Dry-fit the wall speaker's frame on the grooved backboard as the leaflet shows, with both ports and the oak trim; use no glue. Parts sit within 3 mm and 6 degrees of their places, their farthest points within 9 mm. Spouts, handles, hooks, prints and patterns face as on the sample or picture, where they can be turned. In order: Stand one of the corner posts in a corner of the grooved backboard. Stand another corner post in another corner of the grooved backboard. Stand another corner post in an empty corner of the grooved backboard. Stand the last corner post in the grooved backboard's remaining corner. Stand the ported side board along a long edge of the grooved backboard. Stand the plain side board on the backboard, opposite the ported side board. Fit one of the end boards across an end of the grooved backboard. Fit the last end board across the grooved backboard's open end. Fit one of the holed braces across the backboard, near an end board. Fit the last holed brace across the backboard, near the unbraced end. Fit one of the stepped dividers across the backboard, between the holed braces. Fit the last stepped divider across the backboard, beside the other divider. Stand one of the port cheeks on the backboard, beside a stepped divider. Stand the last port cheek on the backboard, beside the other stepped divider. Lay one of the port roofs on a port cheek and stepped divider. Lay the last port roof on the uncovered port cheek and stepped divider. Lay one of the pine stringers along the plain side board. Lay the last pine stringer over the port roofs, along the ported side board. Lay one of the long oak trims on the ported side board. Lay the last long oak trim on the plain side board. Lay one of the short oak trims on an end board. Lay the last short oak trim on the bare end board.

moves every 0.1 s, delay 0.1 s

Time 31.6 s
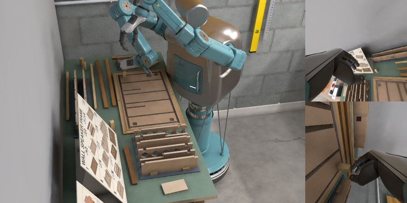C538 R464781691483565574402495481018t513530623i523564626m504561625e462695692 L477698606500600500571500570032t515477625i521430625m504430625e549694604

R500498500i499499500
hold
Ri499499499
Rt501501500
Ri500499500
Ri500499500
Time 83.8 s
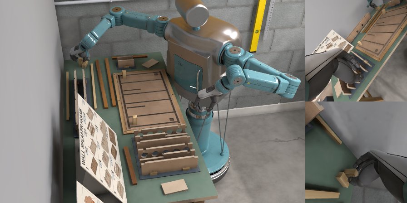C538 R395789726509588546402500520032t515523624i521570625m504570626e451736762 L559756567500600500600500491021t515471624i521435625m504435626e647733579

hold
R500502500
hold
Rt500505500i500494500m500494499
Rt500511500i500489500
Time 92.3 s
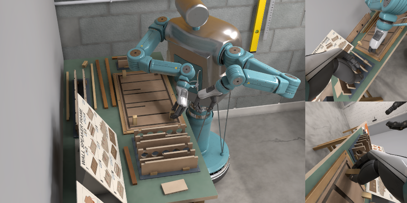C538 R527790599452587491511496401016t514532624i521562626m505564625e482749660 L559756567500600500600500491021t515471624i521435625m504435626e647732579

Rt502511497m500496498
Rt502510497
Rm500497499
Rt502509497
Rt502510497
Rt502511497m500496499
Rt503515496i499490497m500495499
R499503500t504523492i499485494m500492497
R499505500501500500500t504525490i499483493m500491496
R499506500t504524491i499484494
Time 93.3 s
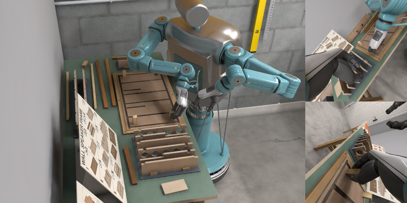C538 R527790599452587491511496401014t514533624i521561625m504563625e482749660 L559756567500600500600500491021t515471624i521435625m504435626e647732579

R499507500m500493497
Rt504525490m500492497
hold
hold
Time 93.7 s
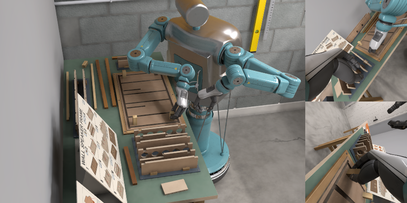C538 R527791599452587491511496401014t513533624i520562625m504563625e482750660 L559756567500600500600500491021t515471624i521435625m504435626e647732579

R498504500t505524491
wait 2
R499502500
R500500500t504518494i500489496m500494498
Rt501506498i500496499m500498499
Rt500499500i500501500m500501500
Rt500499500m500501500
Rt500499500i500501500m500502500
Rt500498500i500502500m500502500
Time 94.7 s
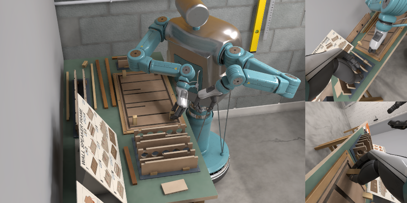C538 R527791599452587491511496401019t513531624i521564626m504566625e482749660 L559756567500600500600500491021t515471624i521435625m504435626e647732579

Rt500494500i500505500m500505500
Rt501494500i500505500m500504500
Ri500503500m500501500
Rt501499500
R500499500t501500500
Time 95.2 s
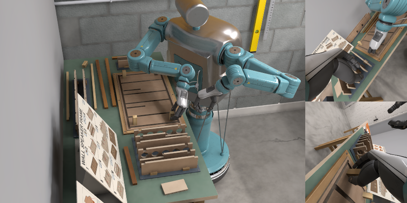C538 R527791599452587491511496401029t514525624i521569626m504569625e482749660 L559756567500600500600500491021t515471624i521435625m504435626e647732579

R500492500
R500484500
R500479500m500501500
R500480500
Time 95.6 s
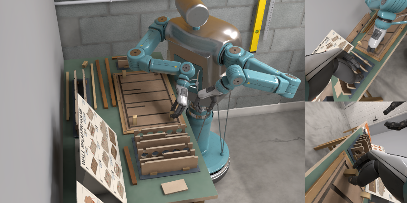C538 R527785599452587491511496401029t515525624i521569626m504568625e482747659 L559756567500600500600500491021t515471624i521435625m504435626e647732579

R500488500
hold
hold
R500500500
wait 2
R500490500e499486498
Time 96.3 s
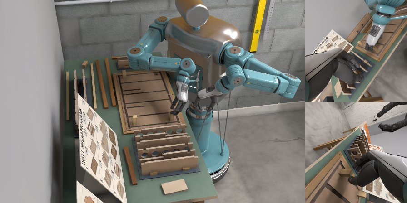C538 R527782599452587491511496401029t515525624i521569626m504569625e482746659 L559756567500600500600500491021t515471624i521435625m504435626e647732579

R500481500e498474498
R500476500e499469498
R500478500e499471500
R500486500e500482500
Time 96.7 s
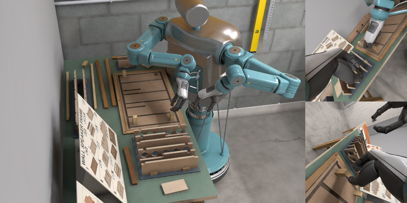C538 R527775599452587491511496401029t515525624i521569626m504569625e481734658 L559756567500600500600500491021t515471624i521435625m504435626e647732579

hold
hold
hold
hold
B499502495
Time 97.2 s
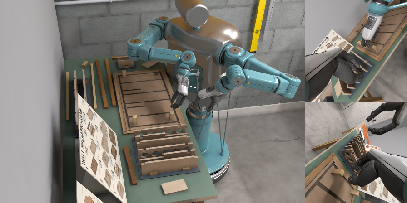C538 R527773599452587491511496401029t515525624i521569626m504569625e481733658 L559756567500600500600500491021t515471624i521435625m504435626e647732579

B497506483
B495512465
B493518450
B491522440
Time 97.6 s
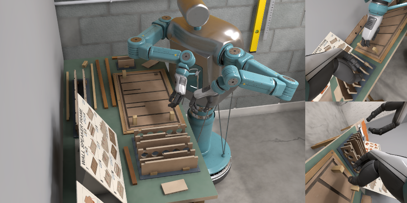C538 R522773602451587496502496400029t515525624i521569626m504569625e482733666 L551756567500600500598500481021t515471624i521435625m504435626e640732571

B490523437
B491522440
B492518449
B494512464
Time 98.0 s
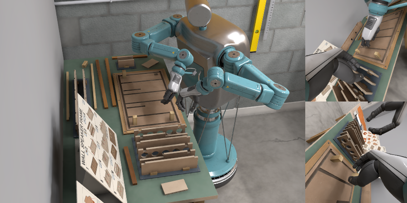C538 R515773609451587505484496401029t515525624i521569626m504569625e487733679 L537756569500600500593500464021t515471624i521435625m504435626e626732557

B497506482
hold
hold
hold
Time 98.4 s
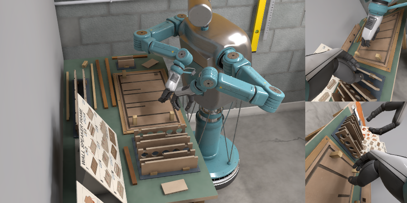C538 R514773610452587506481496402029t515525624i521569626m504569625e488733681 L535756570500600500592500461021t515471624i521435625m504435626e623732555

hold
hold
R493501507498502499500t500499500i500501500e493495508
R484501516496505497500e484491518
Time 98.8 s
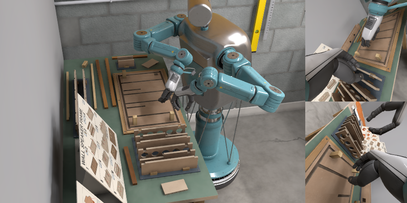C538 R513773611452587506480496402029t515525624i521569626m504569625e487732682 L535756570500600500592500461021t515471624i521435625m504435626e623732555

R473502528493509495500e474496532
R465503537491512493500e469506543
R460503542490513492500e468512552
R459503543489514492500e471514558
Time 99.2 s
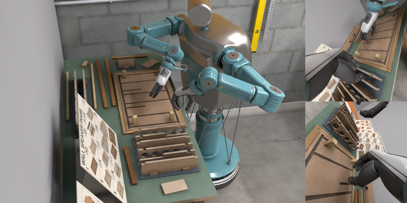C538 R500774625461592501465486407030t515524624i521570626m504569625e476733699 L535756570500600500592500461021t515471624i521435625m504435626e623732555

R459503543489514492500e476514561
R459503544490514492500e482514564
R459504544490514492500
R458504544489514492500
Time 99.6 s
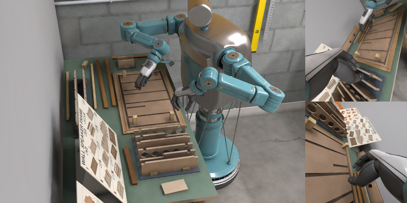C538 R484775643471596493445478419030t515524624i521570626m504569625e468739725 L535756570500600500592500461021t515471624i521435625m504435626e623732555

R458504544489513493500
R458504544490514493500
R459504544490514492500
R459504543489514492500
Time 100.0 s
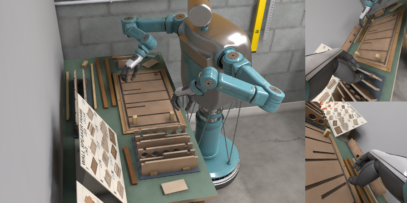C538 R467777661480596483428474436030t515524624i521570626m504569625e471745754 L535756570500600500592500461021t515471624i521435625m504435626e623732555

R459504544489514492500
R459504544489514492500
R459504544489513492500
R459504544489513493500
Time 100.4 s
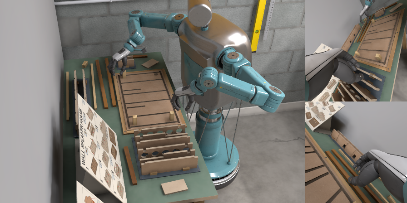C538 R453778676486595472416474453030t515524624i521570626m504569625e479745772 L535756570500600500592500461021t515471624i521435625m504435626e623732555

R459504544489514493500
R459504544489514492500
R460505544490514492500
R460505544490514492500
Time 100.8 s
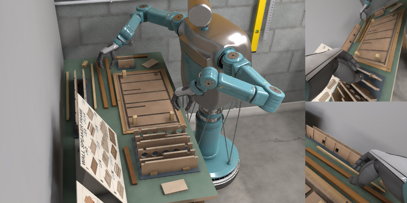C538 R434780696490590459405479477030t515524624i521570626m504569625e492741789 L535756570500600500592500461021t515471624i521435625m504435626e623732555

R460505544489514493500
R460504545489514493500
R460504544489514492500
R460505543489513492500
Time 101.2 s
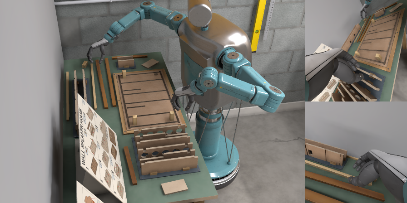C538 R417782714491584447401489499030t515524624i521570626m504569625e496739793 L535756570500600500592500461021t515471624i521435625m504435626e623732555

R460505543489513493500
R464506540490513493500e496499497
R475511528494509495500
R487515514497505498500
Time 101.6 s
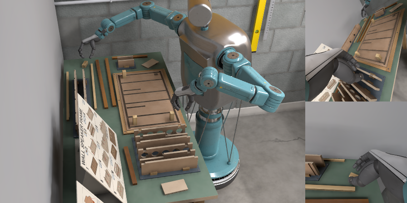C538 R403784729489577437401499516030t515524624i521570626m504569625e495739792 L535756570500600500592500461021t515471624i521435625m504435626e623732555

R496513505
hold
R500501500
hold
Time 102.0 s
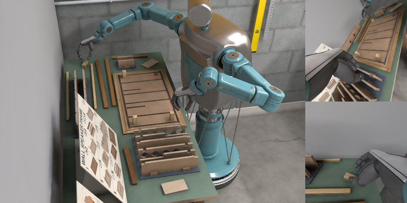C538 R402788731488577437402500518030t515524624i521570626m504569625e495740791 L535756570500600500592500461021t515471624i521435625m504435626e623732555

hold
hold
R500504500500501500500
R501510499500502500500
R501514499
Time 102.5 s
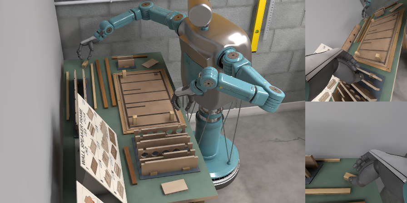C538 R402789731488577437402500519030t515524624i521570626m504569625e494741791 L535756570500600500592500461021t515471624i521435625m504435626e623732555

R500515500500501500500
R500514500
R500512500
hold
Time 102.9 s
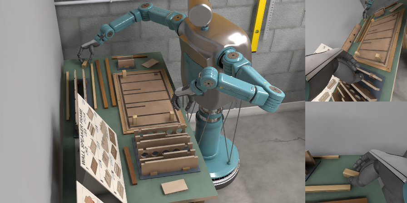C538 R402795730487577437402500520030t515524624i521570626m504569625e494742791 L535756570500600500592500461021t515471624i521435625m504435626e623732555

R500502500
Rm500501500
Rt501505500i500494500m500496500
hold
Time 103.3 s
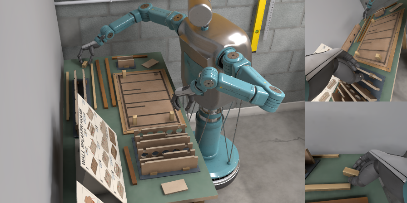C538 R402795730487577437402499520029t515525624i521568626m504569625e494742790 L535756570500600500592500461021t515471624i521435625m504435626e623732555

Ri500494500
Rt500504500i500496499m500496500
Ri500497499m500496500
Rt500501500i500499500m500496500
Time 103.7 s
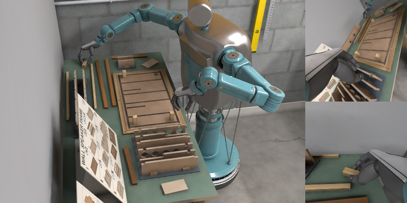C538 R402795730487577437402499520019t515529624i521563625m504565625e494742790 L535756570500600500592500461021t515471624i521435625m504435626e623732555

Rt501511497i500492498m500498499
Rt502524491i500484494m500495497
Rt503529488i499480492m500493497
Rt502521492i499485494m500495498
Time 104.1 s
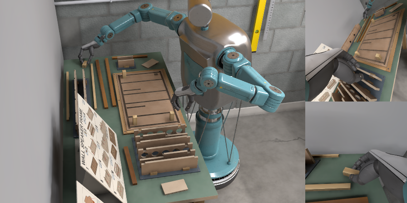C538 R402796730487577437402500520014t515533623i521561625m504563624e494742790 L535756570500600500592500461021t515471624i521435625m504435626e623732555

Rt502517494i499487495
Rt503519493i500485495
Rt503520492i499484494
R500499500i499485494
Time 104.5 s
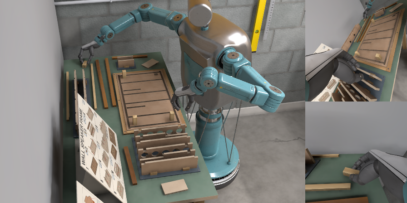C538 R402796730487577437402500520015t515532623i521561625m504563624e494742790 L535756570500600500592500461021t515471624i521435625m504435626e623732555

R500491500t503519493
R502480499501500500500t503515495i499487496m500496499
R510468496505499500500t502512497i499490497m500497499
R521464492510497499500
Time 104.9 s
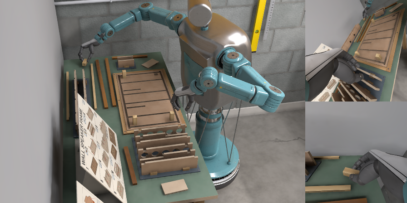C538 R403791730487577438402500520015t515532623i521562625m504563624e494741791 L535756570500600500592500461021t515471624i521435625m504435626e623732555

R531474488515496498500t502513496i500489496
R536487485518495498500t502515495i500488496
R538495484519495498500t502517494i500487495
R538497485519495498500m500496498
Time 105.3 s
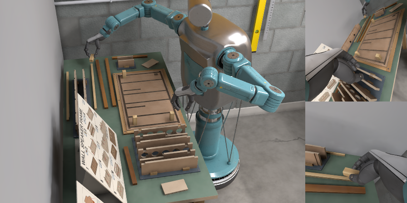C538 R418782725492591459401498513015t515532624i521561625m504563624e498737794 L535756570500600500592500461021t515471624i521435625m504435626e623732555

R539497485519495497500t503519493i499485495m500494498
R539498484519495497500t503520493
R539498483520495497500t503521493i499484494
R539499483520495498500t503520493
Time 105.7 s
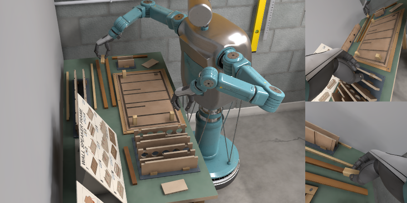C538 R432781720497598481400498507015t515532624i521561625m504563624e496737792 L535756570500600500592500461021t515471624i521435625m504435626e623732555

R539499483519495498500t503519493i499485494e478502478
R539500484519495497500t503518494i498486495
R539500484520495497500t503517495i498487496m500495499
R539501483520496497500t502516495m500496499
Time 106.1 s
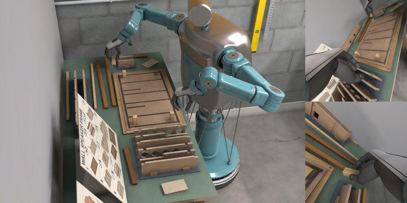C538 R448780715499600509400499500015t515532624i521561625m504562624e487738785 L535756570500600500592500461021t515471624i521435625m504435626e623732555

R537501484518496497500i500487496e472498460
R535501485516496497500t502514496i500489496m501497499e475482460
R535501485517495497500t502512497i500490497m501498499e477460455
R537501484518495497500t502511497i500491497e480449445
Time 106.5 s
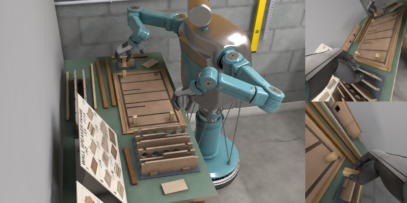C538 R465781709501593536400503493015t516531624i521561626m504562625e474732764 L535756570500600500592500461021t515471624i521435625m504435626e623733555

R538501485519496497500t501511497i500492497e486448435
R539501485520496497500t501510497m500498499e492456428
R539502485520496498500e499467423
R540502484519496498500t502511497e506479422
